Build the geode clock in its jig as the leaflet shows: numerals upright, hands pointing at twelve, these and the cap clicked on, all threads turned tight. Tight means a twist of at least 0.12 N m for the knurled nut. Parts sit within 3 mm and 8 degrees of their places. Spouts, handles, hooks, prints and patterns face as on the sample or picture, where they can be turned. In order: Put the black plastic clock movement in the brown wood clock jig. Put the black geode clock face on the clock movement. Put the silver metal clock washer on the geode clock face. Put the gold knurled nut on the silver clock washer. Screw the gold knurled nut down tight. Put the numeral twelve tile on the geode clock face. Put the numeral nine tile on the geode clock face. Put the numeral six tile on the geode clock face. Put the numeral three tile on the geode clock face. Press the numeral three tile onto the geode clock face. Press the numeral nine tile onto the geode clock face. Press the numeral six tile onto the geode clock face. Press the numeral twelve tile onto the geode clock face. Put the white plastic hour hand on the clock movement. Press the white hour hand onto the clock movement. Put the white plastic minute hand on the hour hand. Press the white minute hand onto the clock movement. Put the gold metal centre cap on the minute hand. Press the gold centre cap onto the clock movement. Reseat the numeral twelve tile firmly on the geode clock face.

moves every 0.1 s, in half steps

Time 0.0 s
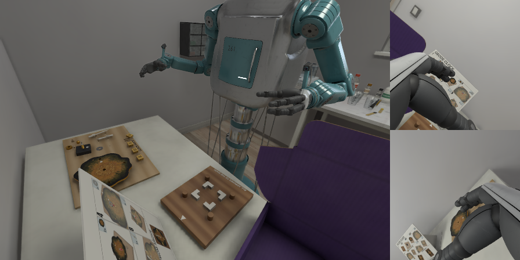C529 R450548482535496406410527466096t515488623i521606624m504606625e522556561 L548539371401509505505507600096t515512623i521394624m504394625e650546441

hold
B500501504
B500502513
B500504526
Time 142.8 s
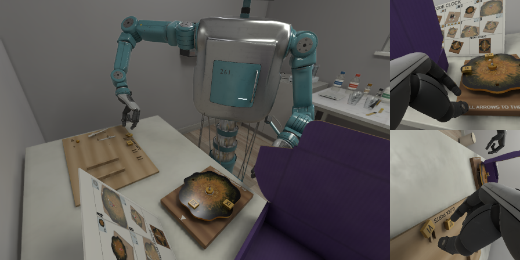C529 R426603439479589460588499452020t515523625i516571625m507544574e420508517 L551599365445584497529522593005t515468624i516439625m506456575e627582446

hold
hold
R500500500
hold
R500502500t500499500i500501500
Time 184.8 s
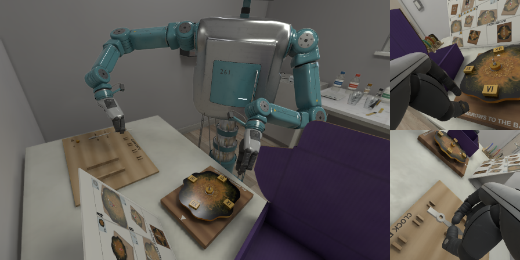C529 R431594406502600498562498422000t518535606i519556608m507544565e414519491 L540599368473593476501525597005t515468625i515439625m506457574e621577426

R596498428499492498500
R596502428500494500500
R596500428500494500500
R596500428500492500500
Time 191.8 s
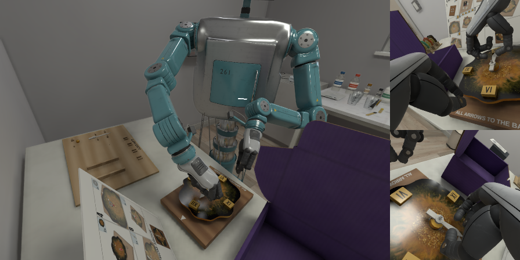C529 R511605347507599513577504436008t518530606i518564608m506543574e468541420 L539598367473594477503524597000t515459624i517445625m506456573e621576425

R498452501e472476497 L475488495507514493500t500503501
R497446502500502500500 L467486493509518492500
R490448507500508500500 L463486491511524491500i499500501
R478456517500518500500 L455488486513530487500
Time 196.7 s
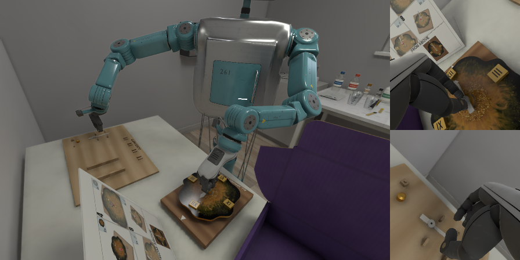C529 R391609437500600500434500575008t518530606i518564608m506543574e416530482 L515602350509599509570487570000t515464625i516446625m506457574e591554398

Li500497500
Lt501497499
Li499497500
L502516503t501500499i499493500e502498499
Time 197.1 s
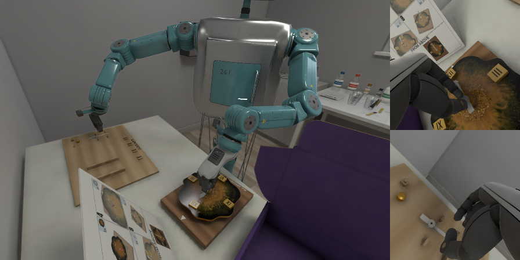C529 R391610437500600500434500575008t518530606i518564608m506543574e416530482 L515602350509599509570487570000t515463624i516445625m506457574e591554398

R500506500501500502500 L502510503t501503499i499490500
R504512502502500503500 L502504503t501504500i498489501
R505520504 L501496502t501505500i498489502
R505526504504500502500 L500490500i498490502
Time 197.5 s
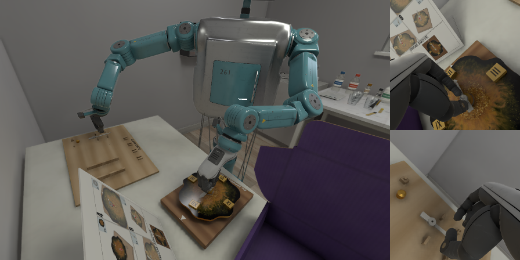C529 R392612437499600501434499575008t518530606i518564608m506543574e416531482 L515601351510599510570486570004t516467624i515438624m506456575e591553397

R504530502 Lt500501501
R502530499 L500494500i500501501
R500524500 L500488500i501505500
R500516500 L500480500i501506500
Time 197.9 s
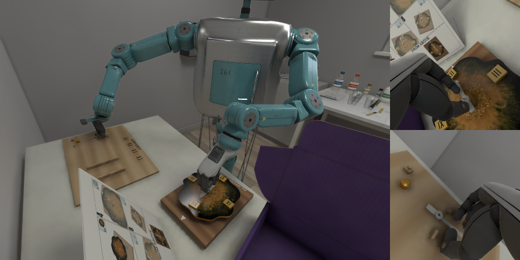C529 R392618437498600502434497575008t518530606i518564608m506543574e418535480 L515600351510599510570486570008t516468625i515434626m506457574e591553397

L500478500
L502478499
hold
Rt500500501 L500496500
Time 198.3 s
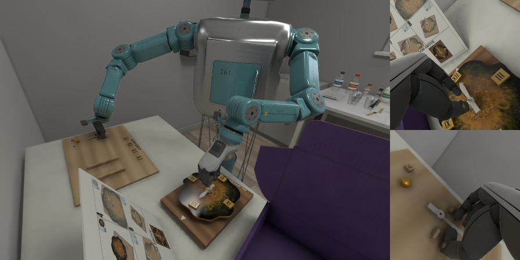C529 R392619437498600502434497575008t518530606i518564608m506543574e418535479 L515595351510599510570486570005t516468625i516439626m506457574e592551396

Ri499500500
R500502500
Rt500502500i500497500
Rt500504500i501495500
hold
Rt500503500i500495500
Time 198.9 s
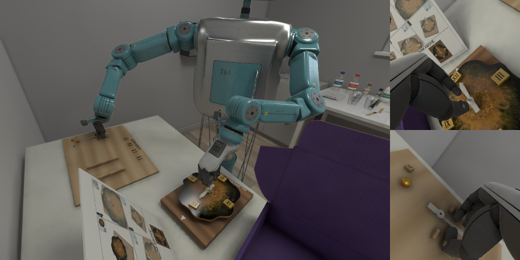C529 R392618437498600502434497575003t518534606i518560608m506543574e418535480 L515595351510599510570486570005t516468625i516439626m506457574e592551396

Rt500502500i500495500
hold
Rt500502500i501495500
Rt500502500i501495500
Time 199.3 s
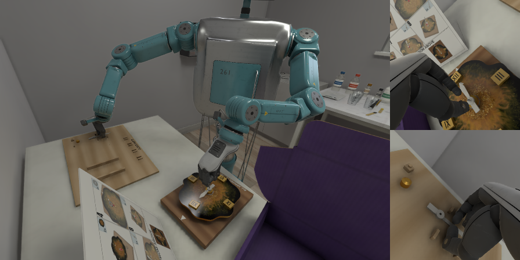C529 R392618437498600502434497575000t518536606i519556608m506543574e418535480 L515595351510599510570486570005t516468625i516439626m506457574e591551396

Rt500502500
Rt500499500i499500500
Rt500501499i500498499m500500499
Rt500502498i500497498m501500497
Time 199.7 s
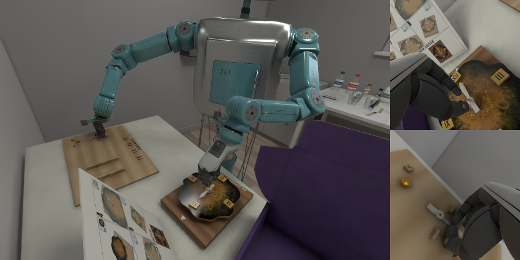C529 R392618437498600502434497575000t517536606i519554608m506543574e418535480 L515596351510599510570486570005t516468625i516439626m506457574e591551396

Rt501503498
Rm500500497
Rm500500497
Rm500500497
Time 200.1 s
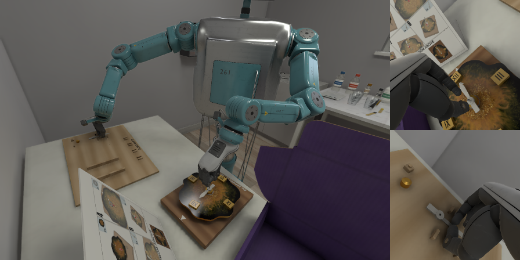C529 R392619437498600502434497575000t518536606i519554607m506543570e418535480 L515595351510599510570486570005t516468625i516439626m506457574e591551396

Rm500500497
R500500500
R500492500m500500497 L503500501498498501500
R502478499 L507498500496498500500
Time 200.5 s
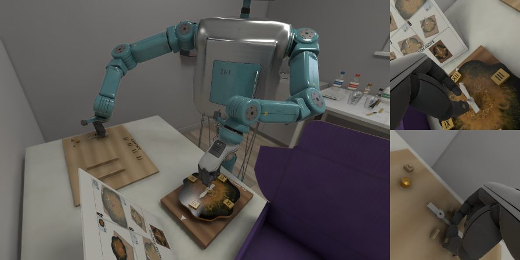C529 R392618437498600502434497575000t518536606i519554607m507543567e418535480 L515595351509599510569486571005t516468625i516439626m506457574e592552396

R503460498500498500500 L514498500491494501500
R507446493500494500500m500501499 L520498501485490503500
R521438484500484500500 L531498504481488503500
R535434473500472500500 L537498505475486502500
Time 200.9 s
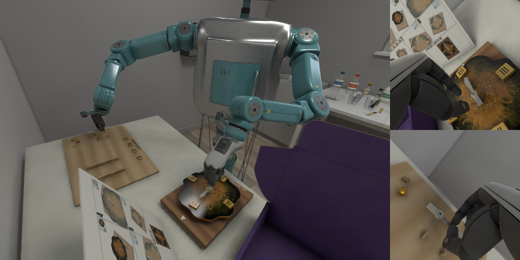C529 R394607436498600502429497571000t518536606i519554607m507544565e416530482 L520595351508600500565495576005t516468625i516439626m506457574e598555397

R550438460500460500500 L544496505471482502500
R563444450499448498500 L547496506468480502500
R575458442499440498500 L544498505471482500500
R581474438500436500500 L538498504473484499500
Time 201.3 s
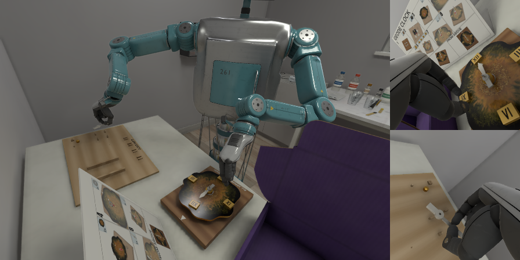C529 R407595426498600501409498541000t518536606i519554607m507544565e415527483 L529594351508597479554513583005t516468625i516439626m506457574e608561402

R584490434502434499500 L530500502477486498500
R584498434501432497500e507514470 L524502501484488498500
R584500434499432498500e508512468 L516500502490492499500
R585500436499432498500e510514467 L511500502493496500500
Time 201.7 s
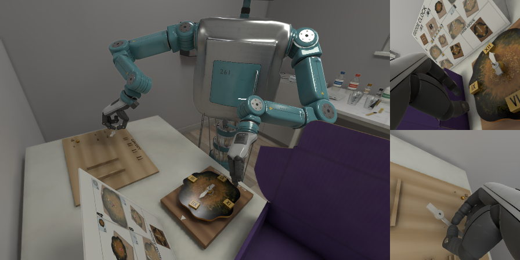C529 R425594412498600500400498492000t518536606i519554607m507544565e417531476 L534594351511594468547524585005t516468625i516439626m506457574e612563405

R585502436499432498500
R584502434501432497500 L502502499499500498500
R584500434501434497500
R584500434499434498500
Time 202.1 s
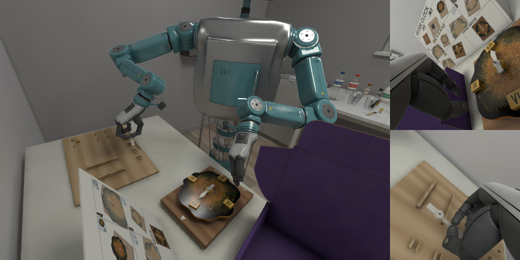C529 R444594397499600500417499445000t518536606i519554607m507544565e420535468 L535594351512593466547525585005t516468625i516439626m506457574e612564405

R584500434499432498500
R582500435499432498500e515504457
R583500437502432499500e516500454
R584500434502432499500e521502451
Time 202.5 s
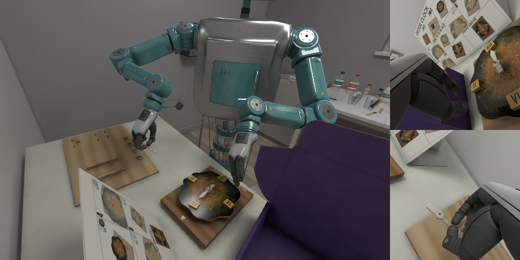C529 R462594383499600500454500411000t518536606i519554607m507544565e423537459 L535594351512593466547525585005t516468625i516439626m506457574e612564405

R584500434501434497500e525502450
R584500434499434498500e528500448
R584500434499432498500e534496442
R585502436502432499500
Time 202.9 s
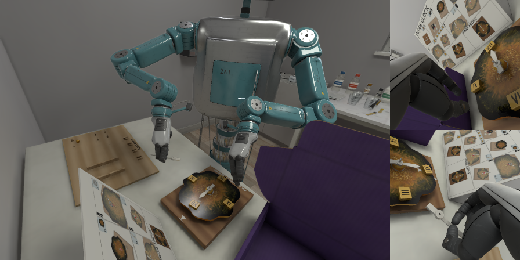C529 R480594369500600501502501400000t518536606i519554607m507544565e430536447 L535594351512593466547525585005t516468625i516439626m506457574e612564405

R582500435502432499500
R582500435500432500500
R580500436499436498500t499503499
R576502441500440500500
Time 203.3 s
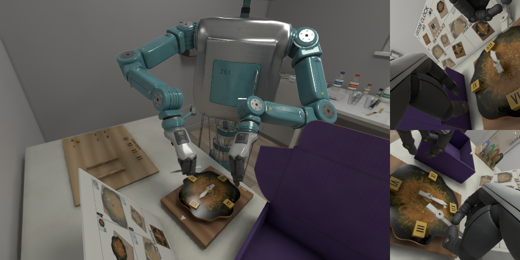C529 R498595356499600502549502413000t518536606i519554607m507544565e442535432 L535594351512593466547525585005t516468625i516439626m506457574e612564405

R564508449500448500500
R550518460500458500500
R533526474499470498500
R519530485497482499500
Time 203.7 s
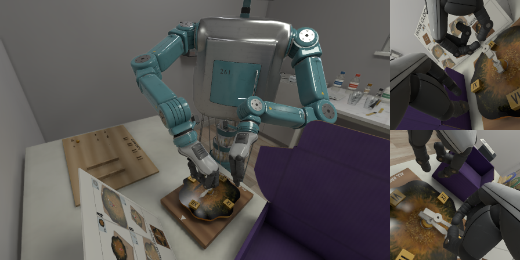C529 R509598347499600502574502433000t517536606i519553607m507544565e458536422 L535594351512593466547525585005t516468625i516439626m506457574e612564405

R507528493498492501500
R503520498
R500510500
hold
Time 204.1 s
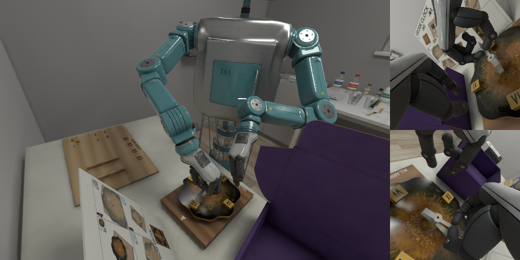C529 R510602346499600501576502436000t517536606i519553607m507544565e461538422 L535594351512593466547525585005t516468625i516439626m506457574e612564405

hold
hold
R499500498503504501500
R499500498504508500500
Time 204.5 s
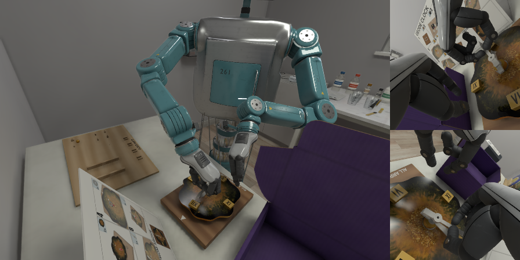C529 R510602346499600503575503434000t517536606i519553607m507544565e461538422 L535594351512593466547525585005t516468625i516439626m506457574e612564405

R499500498508514497500
R499500498509516496500
R499500498508514497500
R500500500506510498500
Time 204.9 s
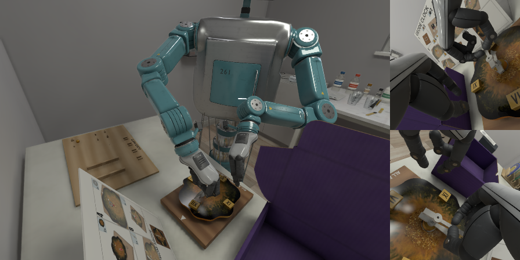C529 R510602346501600508568505427000t517536606i519553607m507544565e462538421 L535594351512593466547525585005t516468625i516439626m506457574e612564405

R500502500
R500504500
hold
R500504500
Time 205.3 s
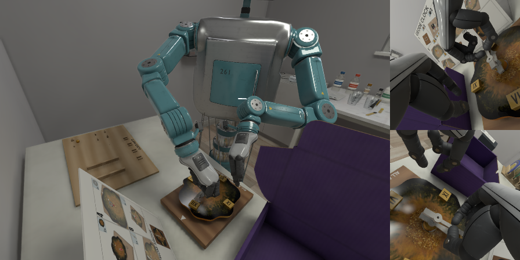C529 R510603346502600509567506426000t517536606i519553607m507544565e462538421 L535594351512593466547525585005t516468625i516439626m506457574e612564405

hold
hold
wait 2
R498500501501502502500t501504499i501497499
R498502501
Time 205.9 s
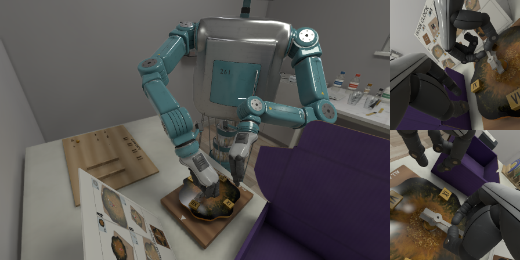C529 R510603346501600510567506426000t517536606i519553608m507544565e463538421 L535594351512593466547525585005t516468625i516439626m506457574e612564405

R499504498500500500500
hold
R500504500
hold
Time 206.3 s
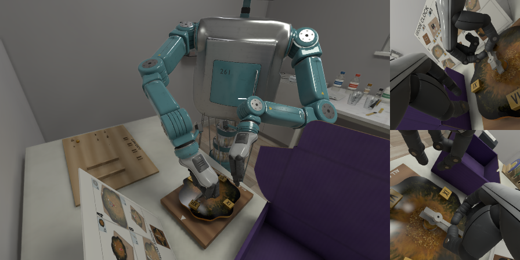C529 R510604346501600509567506426000t517536607i520553608m507544565e463539421 L535594351512593466547525585005t516468625i516439626m506457574e612564405

hold
hold
R501500502497500502500
R501500502495500503500
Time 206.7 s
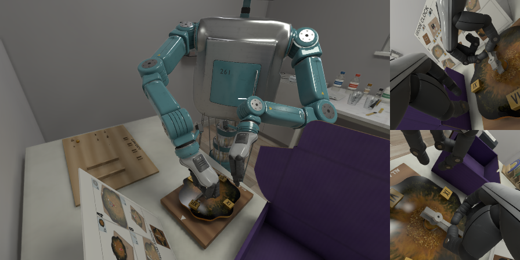C529 R510604346500600508567506426000t517536607i520553608m507544565e463539421 L535594351512593466547525585005t516468625i516439626m506457574e612564405

R500500500492500505500e488492500
R502500499492500505500
R500500500495500503500
R500502500
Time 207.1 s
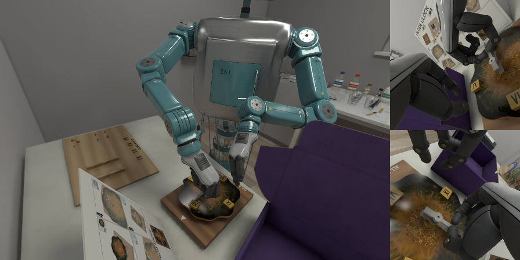C529 R510604346498600504567504426000t517536607i520553608m507544565e461538422 L535594351512593466547525585005t516468625i516439626m506457574e612564405

R500504500498500501500
R501506502
R500504500
R500504500
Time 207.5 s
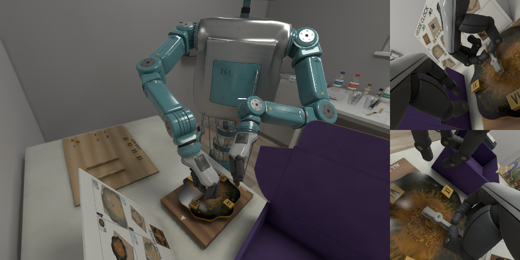C529 R510605346497600503567504426000t517536607i520553608m507544565e461538422 L535594351512593466547525585005t516468625i516439626m506457574e612564405

Rt501504497i500496498
hold
hold
Rt501503499i501498499 Lt499494500i500506500
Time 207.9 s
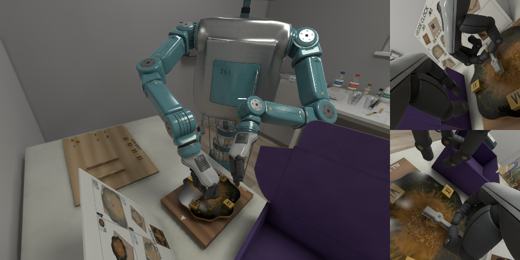C529 R510605346497600503567504426000t517536606i519553608m507544565e461538422 L535594351512593466547525585005t516468625i516439626m506457574e612564405

Rt500501500i501500500 Lt500495499i501505499m500500499
Rt500499500i500501500 Lt499497500i500503500m499500500
Rt500498500i500502500 Lt500497499i500504499m500500499
Rt500497500i499503500 Lt501492497i501508497m500500498
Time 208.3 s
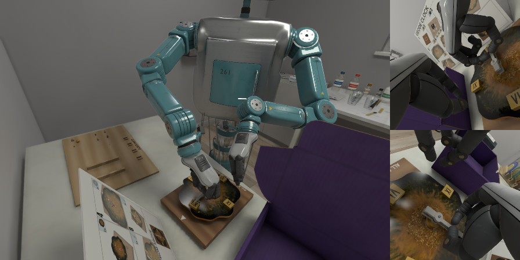C529 R510605346497600503567504426000t517535606i519555608m507544565e461538422 L535594351512593466547525585000t515463624i516444625m506456574e612564405

Rt500493502i499510500m500499504 Lt500498499i500502499m501500500
Rt500494500m500500506 Lt501494498i501505498m500500499
Rt500496500i499507500m500499507 Lm500500497
Rm500500506 Lt501491497i502508497
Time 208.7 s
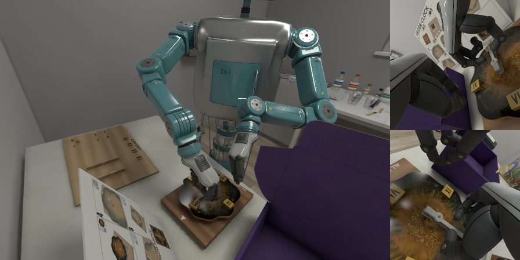C529 R510605346497600503567504426009t517529607i518564608m507543571e461538422 L535594351512593466547525585000t516459623i517448624m506456571e612564405

Lt500498500i500501500m500500497
R500494500 Lt500501500i500499500m500500497
R500486500 Lt500501500m500500497
R500474500 Lt500501501i500498501m500500505
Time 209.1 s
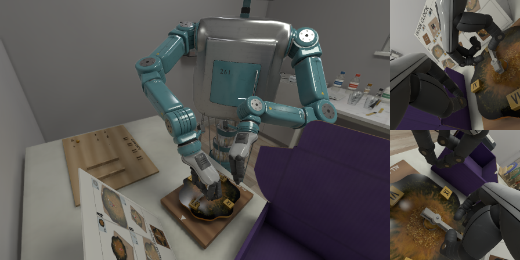C529 R510603346497600503567504426010t517529607i518564608m507543574e460538422 L535594351512593466547525585000t516460623i517447624m506456568e612564405

R500462500 Lt500495499i500503499m500500504
R496456500 L497500499t501490497i501509497m500500501
R491454504500502500500 L496500500503502501500t501488495i502512495m500500497
R477458512500504500500 L490500499507504500500t500504501i500497501m500500502
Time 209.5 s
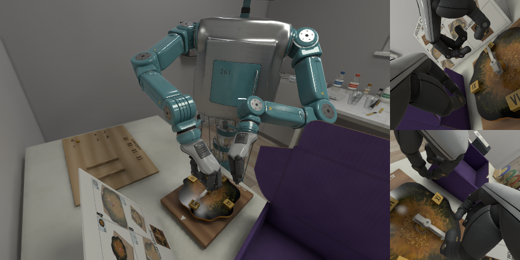C529 R509594346497600503566504425010t517529607i518564608m507543574e457534422 L535594351511594467548524585000t515458623i517448624m506456570e612564405

R462470522500508500500 L483500499513506501500m500500502
R444482531502514499500 L475502497517510501500i499497501m500500504e484484482
R426494541502518499500e428488547 L467506497522514500500i499499501
R410500549500522500500e420488561 L460506497527518501500
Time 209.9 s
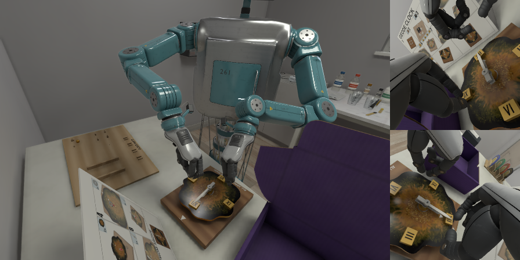C529 R495591354498600503557504418010t517529607i518564608m507543574e444531429 L529595351509598480554512583000t515462624i516444626m506457574e608561402

R398500556500524500500e421490573 L455506496532520501500
R395502558499526498500e425492579 L453506494531518499500
R393506560499526498500e433492584 L457506497529518498500
R393510560500526500500e442490583 L463506498525516498500
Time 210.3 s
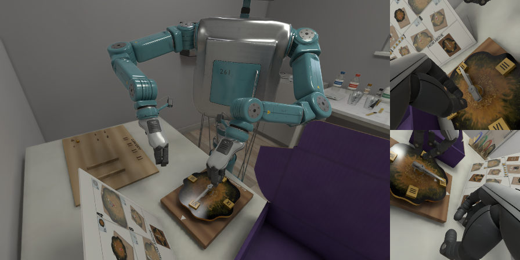C529 R473591366499600502540502409010t517529607i518564608m507543574e428529446 L519596351509600501565494575000t515462624i516444626m506457574e599555398

R395510558500526500500 L470504498521512499500
R395514558500526500500 L478506500513508499500
R393514560500526500500 L487504499509506499500
R393518560500524500500 L494502499
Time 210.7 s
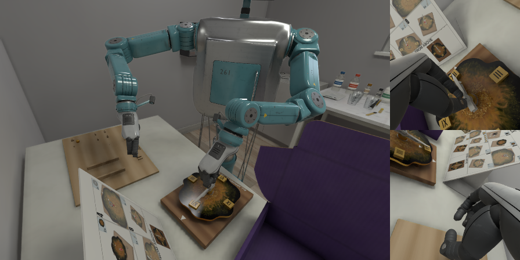C529 R450594379500600502522502402010t517529607i518564608m507543574e418526464 L515598351510599510570486570000t515462624i516444626m506457574e592552396

R395520558500524500500 L497500499
R395522558500526500500
R393522560500526500500
R393522560500526500500
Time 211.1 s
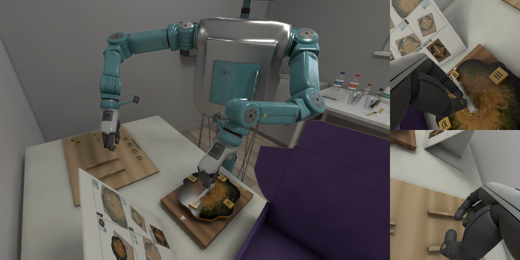C529 R427599392500600501503501400010t517529607i518564608m507543574e415523479 L515597351510599510570486570000t515462624i516444626m506457574e592552396

R395522558500526500500
R395522558500526500500
R393522560498526501500
R392520558498526501500
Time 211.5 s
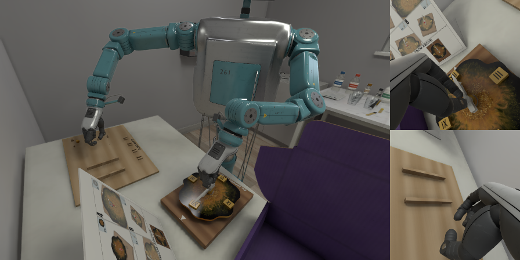C529 R404603404500600500484501401010t517529607i518564608m507543574e414520489 L515598351510599510570486570000t515462624i516444626m506457574e592552396

R392520558501526502500
R397520557501526502500
R403516556498524501500
R414514548498520501500
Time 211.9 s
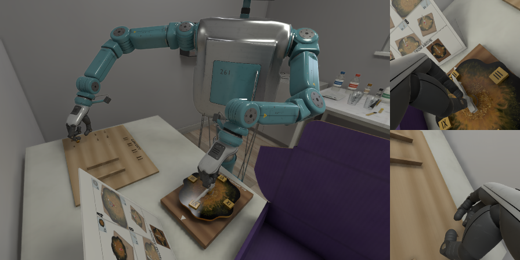C529 R383607416500600500466500406010t517529607i518564608m507543574e414518493 L515598351510599510570486570000t515462624i516444626m506457574e592552396

R430512538500518500500
R448510526500512500500
R466506517501508502500
R483504511
